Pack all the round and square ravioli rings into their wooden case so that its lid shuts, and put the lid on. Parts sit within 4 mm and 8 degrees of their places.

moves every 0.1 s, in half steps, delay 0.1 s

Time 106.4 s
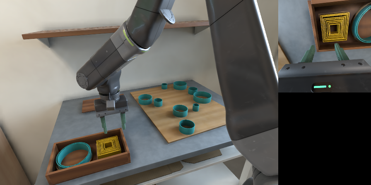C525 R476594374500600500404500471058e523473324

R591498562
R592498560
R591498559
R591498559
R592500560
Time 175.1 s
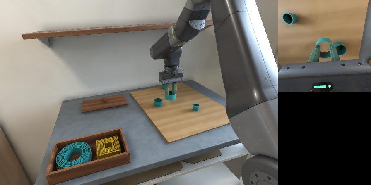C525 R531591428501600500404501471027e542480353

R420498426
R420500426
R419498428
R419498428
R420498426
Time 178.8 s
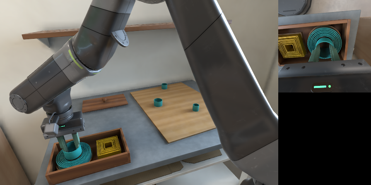C525 R438596349501600500404500471027e503481314

R503514500
R501516498
R503520500
R503524500
R503522500
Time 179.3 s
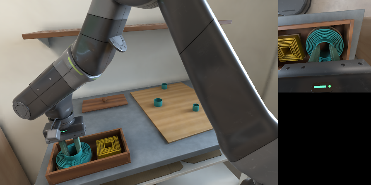C525 R439602349501600500404500471027e500483314

R501516498
R500508500
hold
hold
R503500500502500501490
R503500500502500501490
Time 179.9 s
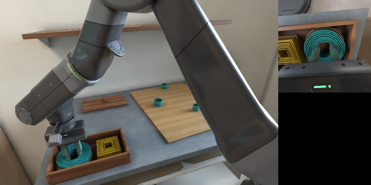C525 R438604349501600500404501471027e499484315

R503502500500500500490
hold
R502500501500500500490
R502498501500500500483
hold
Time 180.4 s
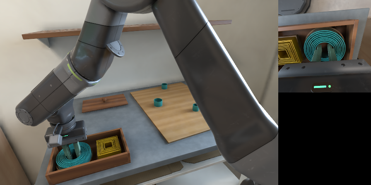C525 R438604349501600500404501471017e499484315

R501498498
hold
hold
R503490500
R503474500
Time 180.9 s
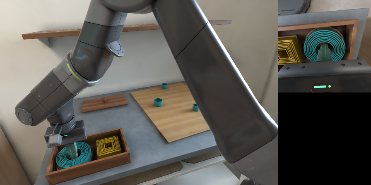C525 R438604349501600500404501471000e499484315

R505458504
R512450511
R529458529
R549478551
R565494567
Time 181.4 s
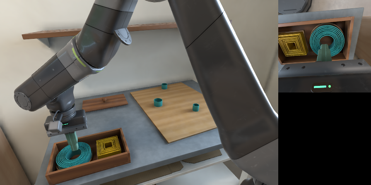C525 R443594353501600500404500471000e507479316

R574498579
R577498581
R578498583
R578500583
R578500583
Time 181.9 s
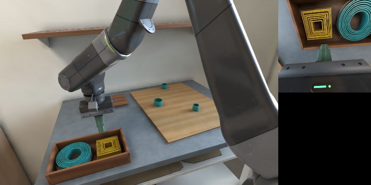C525 R463594375500600500404500471000e516477327

R578498583
R578498583
R578498583
R578498583
R578498583
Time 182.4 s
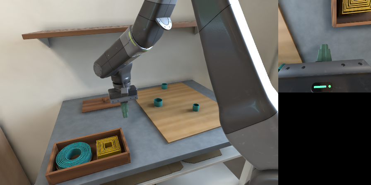C525 R484594398500600500404500471000e524478338

R578498583
R577498581
R576498583
R577498581
R578498583
